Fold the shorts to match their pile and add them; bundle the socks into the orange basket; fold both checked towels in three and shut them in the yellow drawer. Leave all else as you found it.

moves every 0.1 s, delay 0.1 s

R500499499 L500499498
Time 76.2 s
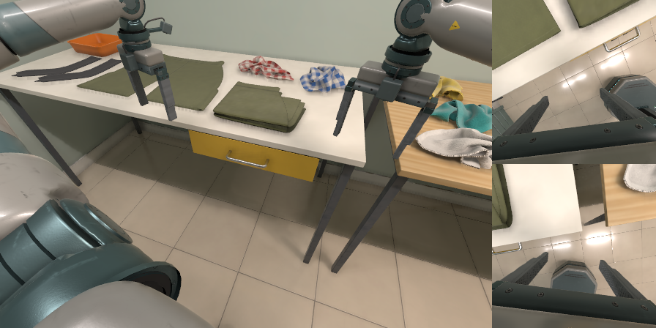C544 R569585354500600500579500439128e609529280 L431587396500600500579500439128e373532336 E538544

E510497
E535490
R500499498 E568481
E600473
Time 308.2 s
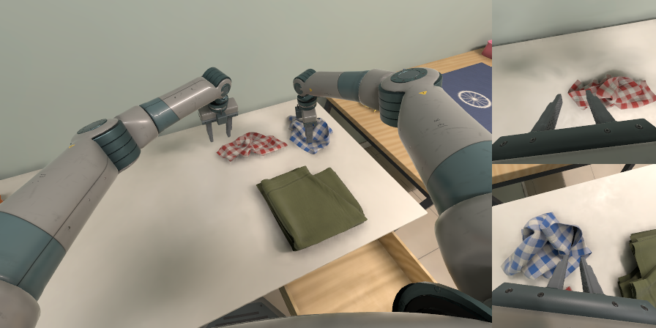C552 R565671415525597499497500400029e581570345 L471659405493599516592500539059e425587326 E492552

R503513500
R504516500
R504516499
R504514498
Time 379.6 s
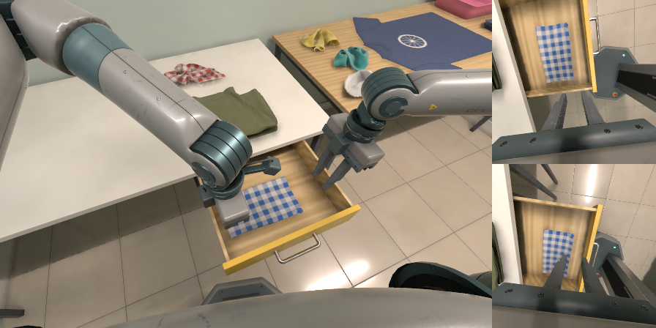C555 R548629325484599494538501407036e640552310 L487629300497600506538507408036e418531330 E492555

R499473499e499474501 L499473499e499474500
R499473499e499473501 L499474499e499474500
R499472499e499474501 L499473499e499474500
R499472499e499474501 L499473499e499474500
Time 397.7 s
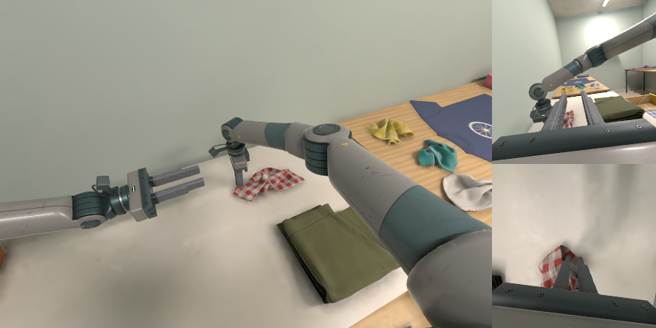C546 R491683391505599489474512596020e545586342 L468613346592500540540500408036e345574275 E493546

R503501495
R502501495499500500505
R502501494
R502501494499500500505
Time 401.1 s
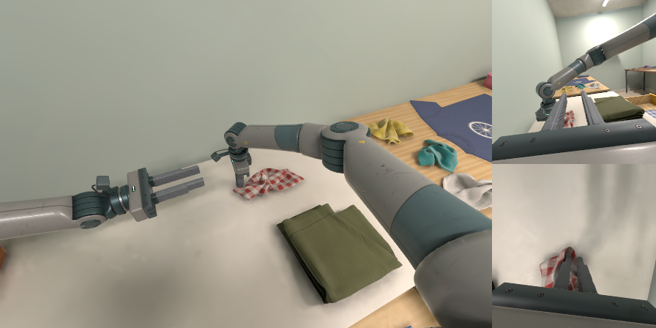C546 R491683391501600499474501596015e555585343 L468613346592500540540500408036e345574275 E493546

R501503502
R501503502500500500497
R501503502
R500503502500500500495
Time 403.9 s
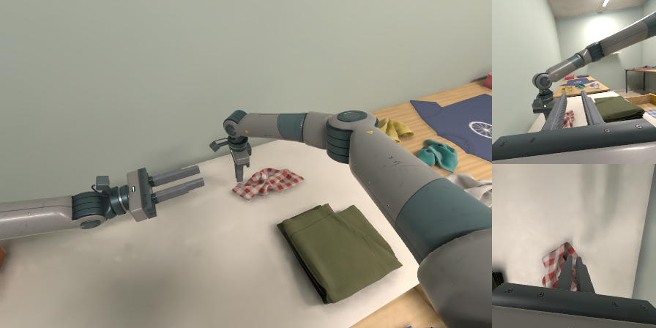C546 R491673393500600500472500596006e557579345 L468613346592500540540500408036e345574274 E493546

R508481499500497500519
R511482498500496500500
R514485498500495500504
R518491497500495500500
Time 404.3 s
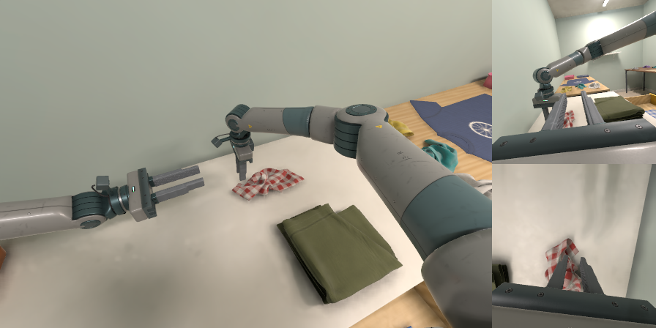C546 R494667393500600501468499595034e562575345 L468613346592500540540500408036e345574275 E493546

R523495497500495500503
R526498497500495500500
R527500497500495500500
R521502497
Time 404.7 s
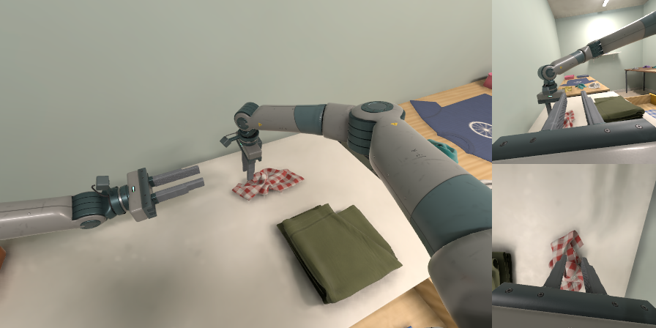C546 R501666392500600501463499593037e568574345 L468613346592500540540500408036e345574275 E493546

R513505498499498500500
R506511499
R503516499500499500500
R502517499
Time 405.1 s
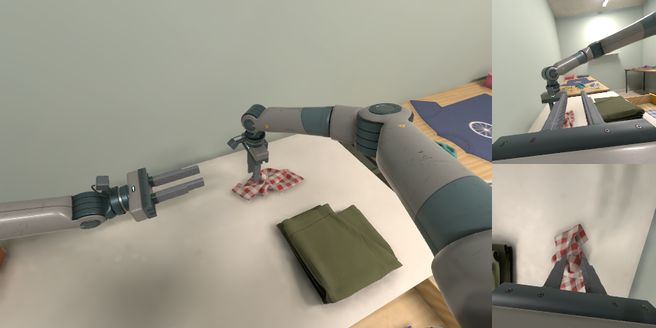C546 R505669392500600500461500592037e572576344 L468613346592500540540500408036e345574275 E493546

R502514499
R501508499
hold
R501501499
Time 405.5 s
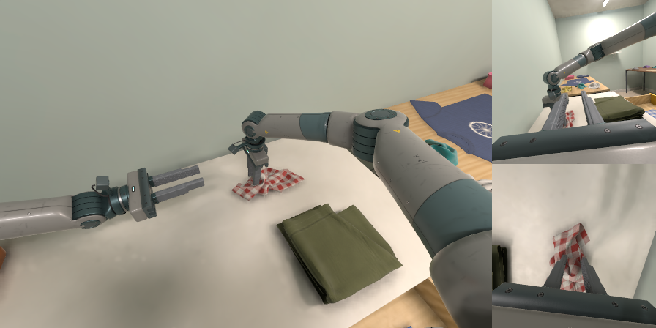C546 R505673392500600500460500592037e571578344 L468613346592500540540500408036e345574274 E493546

hold
hold
R501499499500500500494
R501499499500500500490
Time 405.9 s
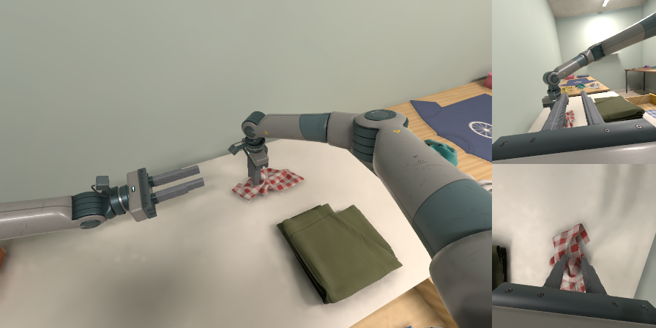C546 R505673392500600501460500592037e571578344 L468613346592500540540500408036e345574274 E493546

R502499499500500500492
R502499499500500501490
R502500499
R502500499500500500492
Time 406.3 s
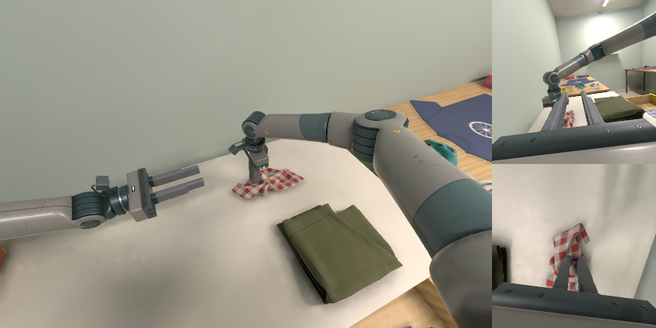C546 R505673392500600500460500592017e571578344 L468613346592500540540500408036e345574274 E493546

hold
R501499499500500500495
R501499499500500500495
R501500498
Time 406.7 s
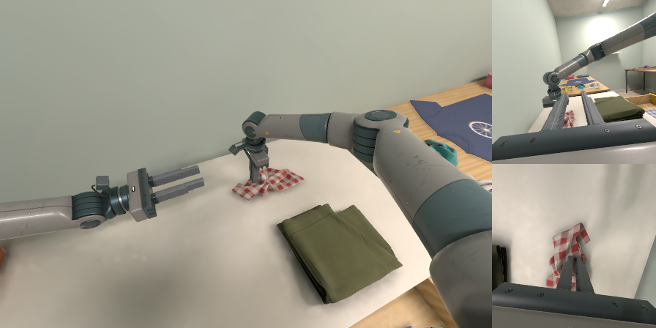C546 R506674392500600500460500592008e571578344 L468613346592500540540500408036e345574275 E493546

hold
hold
R501499499
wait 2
R502490499500499501500
R503480498500498501500
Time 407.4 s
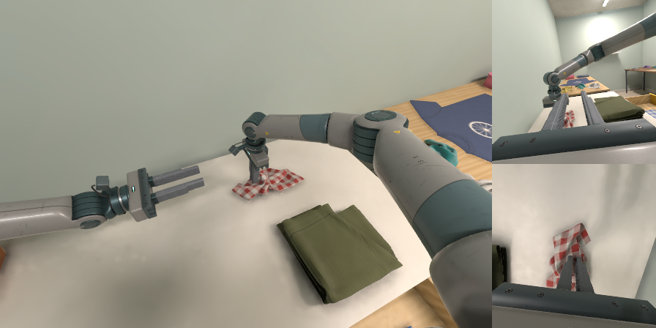C546 R506673391500600500460500592008e572578344 L468613346592500540540500408036e345574274 E493546

R504467497500495500500
R505458496499493500500
R505451495499492500500
R505448495499490500500
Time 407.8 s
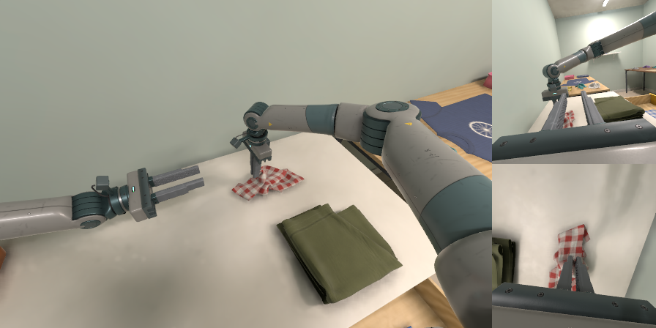C546 R507660391500600500454500589008e576571345 L468613346592499540540500408036e345574275 E493546

R503451493500486500500
R502454493500482500500
R502458491500479500500
R501460491499477500500e503476501
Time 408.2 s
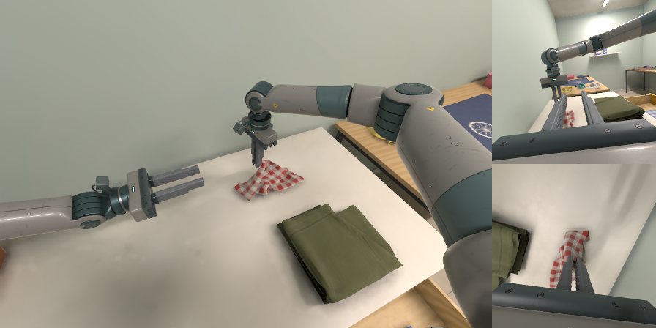C546 R507644389500600500437500578008e580562345 L468613346592500540540500408036e345574275 E493546

R502463491499476500500
R502465490499476500500
R502467490500477500500
R501467489500477500500
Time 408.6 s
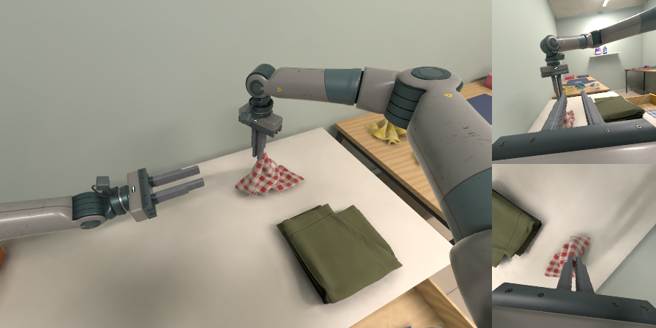C546 R508632386500600500418500557008e582554345 L468613346592500540540500408036e345574275 E493546

R501468489500477500500
R501469489500477500500
R502470489500477500500
R502471490500477500500
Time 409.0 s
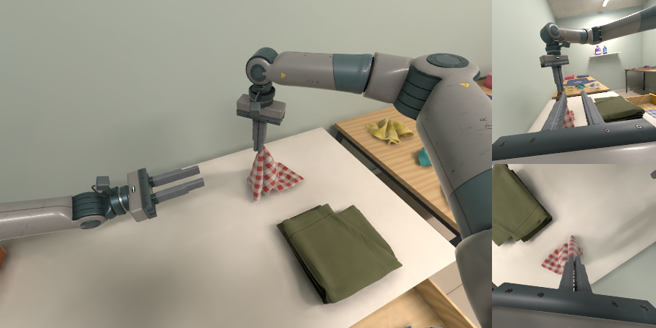C546 R508622382500600500405500532003e584549344 L468613346592500540540500408036e345574275 E493546

R502470490500476500500
R501470490499476500500
R501470490500476500500
R501470490500477500500
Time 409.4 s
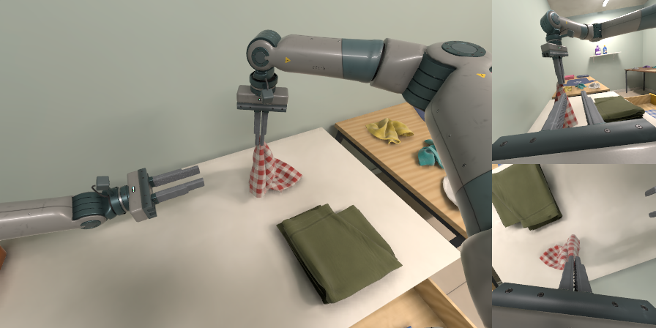C546 R508612379500600500400500503003e586544343 L468613346592500540540500408036e345574275 E493546

R501470490500477500500
R501470491500477500500
R501471491500477500500
R502472491500477500500
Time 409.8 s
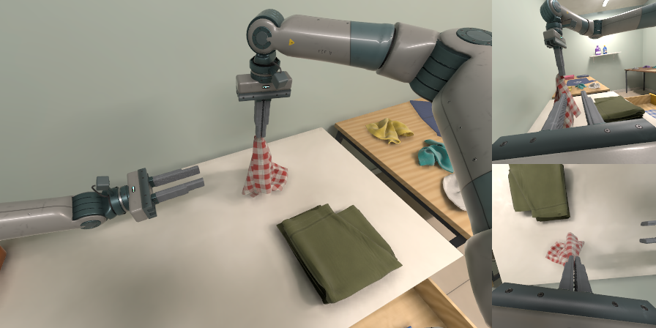C546 R508602376500600500403500476003e586539343 L468613346592500540540500408036e345574275 E493546

R502472491500477500500
R502472491500476499500
R501472491500476500500
R501472491500476500500
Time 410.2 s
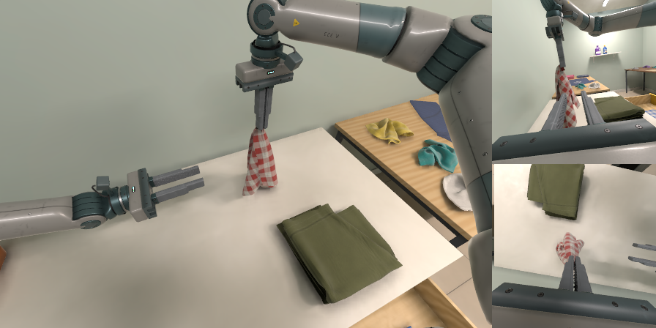C546 R508593374500600500412500452003e587536342 L468613346592500540540500408036e345574275 E493546

R501473491499477500500
R502473491499477500500
R501473491500477500500
R502474491500477500500e498486497
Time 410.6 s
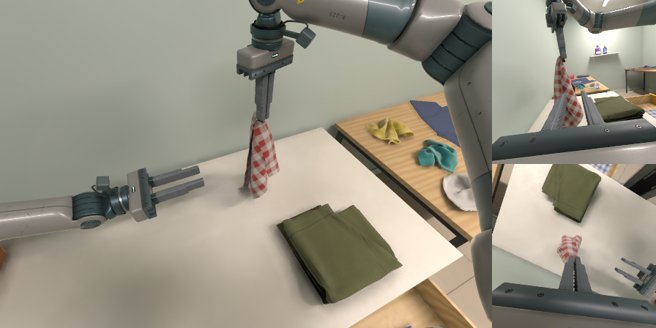C546 R509583371500600500431500427003e587531341 L468613346592500540540500408036e345574275 E493546

R501473492500477500500
R501473492500477500500e498481495
R501474492500476500500e498478494
R501474493500476500500e498479494
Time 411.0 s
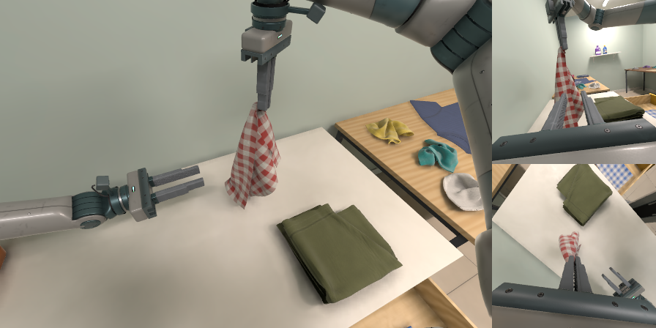C546 R509574369500600500454500411003e586524339 L468613346592500540540500408036e345574275 E493546

R501474493500477500500e496481495
R501474493500477500500e497478493
R501474493500477500500e497479493
R501474493500477500500e496478492
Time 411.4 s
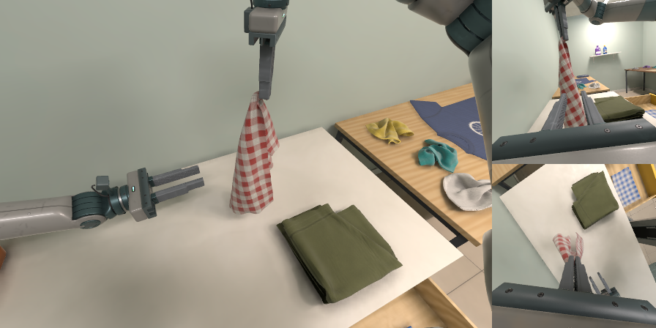C546 R508565367500600500481500402003e586516336 L468613346592500540540500408036e345574275 E493546

R501474493500477500500e496479492
R501474494500477500500e495481493
R501475494500476500500e495484494
R501476494500477500500e495482493
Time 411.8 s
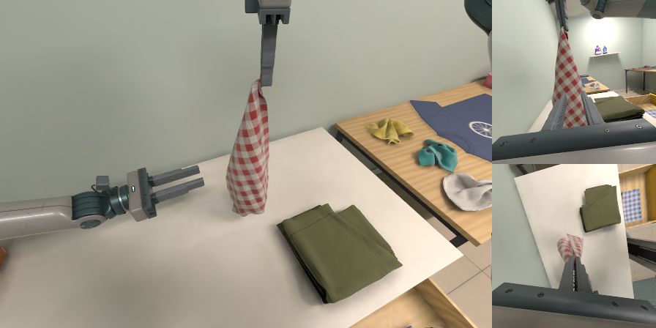C546 R508556365501600500509500400003e585509334 L468613346592500540540500408036e345574275 E493546

R501477494500478500500e495484493
R501479495500480500500e495488495
R501483496500484500500e496492497
R501487497500488500500e496492497
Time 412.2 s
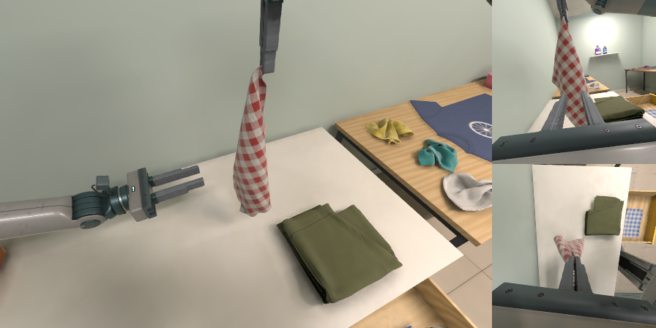C546 R508550364501600500531500405003e584504332 L468613346592500540540500408036e345574275 E493546

R501492497500493500500e497494498
hold
hold
R501499499
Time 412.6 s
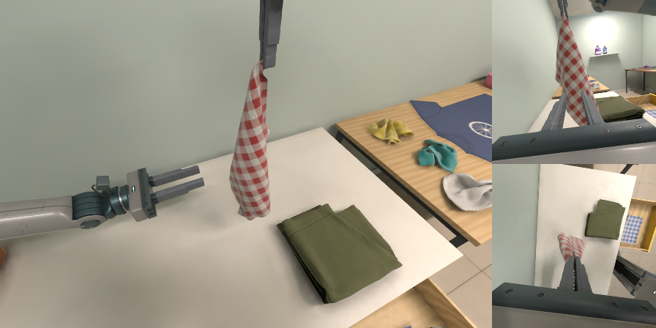C546 R508548363501600500539500408003e584502331 L468613346592500540540500408036e345574275 E493546

hold
hold
hold
hold
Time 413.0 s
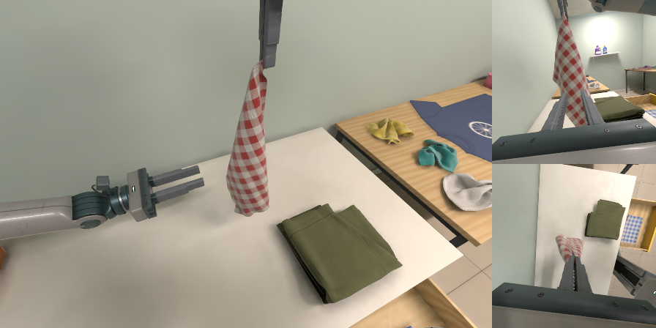C546 R508547363501600500539500408003e584502331 L468613346592500540540500408036e345574275 E493546

E499492
E496474
E493455
E492450
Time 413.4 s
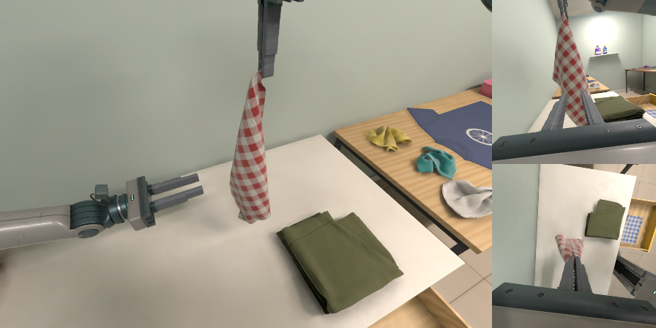C542 R507549362501600500540500408003e582503331 L466615345591500541541500409036e344575272 E492541

E494463
hold
hold
hold
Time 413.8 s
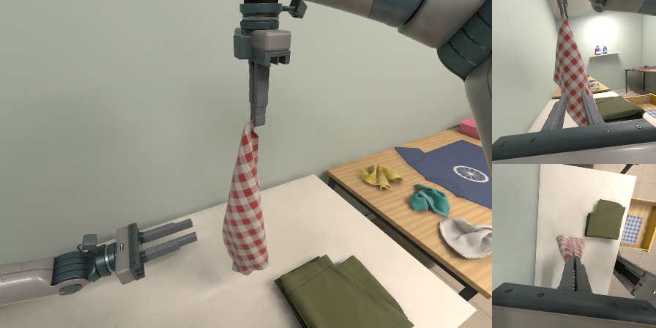C534 R504552362501600500542500409003e580506331 L464617343590500543543500410036e344578268 E491534

hold
hold
hold
hold
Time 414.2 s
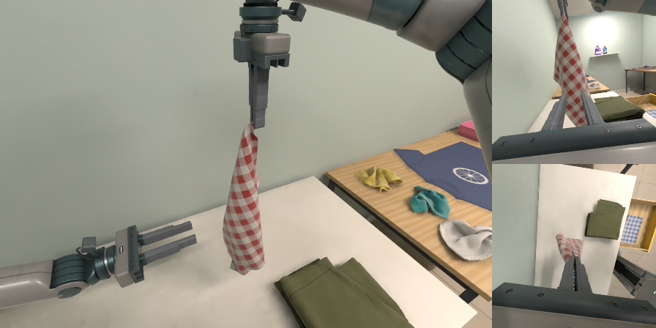C534 R504552362501600500542500409003e580506331 L464617343590500543543500410036e344578268 E491534

hold
hold
hold
hold
